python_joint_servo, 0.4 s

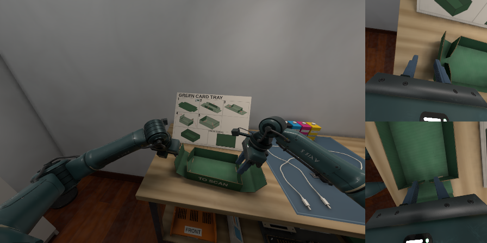R joints 65 35 -57 91 -102 95 -38, 511 -138 63, 3 26 -97, 100 -6 2, 39. L joints 57 39 -55 115 -135 95 55, 509 157 80, 50 -3 -86, -6 -100 0, 41. Torso joints 308. Base. Camera 117 19 463, 86 18 -48, 21 -98 0
right.servo_j([1.137, 0.605, -1.000, 1.585, -1.780, 1.652, -0.656])
right.gripper.move(0.039)
left.servo_j([0.996, 0.676, -0.959, 2.006, -2.356, 1.659, 0.961])
left.gripper.move(0.041)
torso.move(0.308)
base.move(0.000, 0.000, 0.000)

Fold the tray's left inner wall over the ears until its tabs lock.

right.servo_j([1.126, 0.605, -1.007, 1.579, -1.787, 1.644, -0.663])
right.gripper.move(0.041)
left.servo_j([1.055, 0.531, -1.001, 1.968, -2.386, 1.745, 1.032])
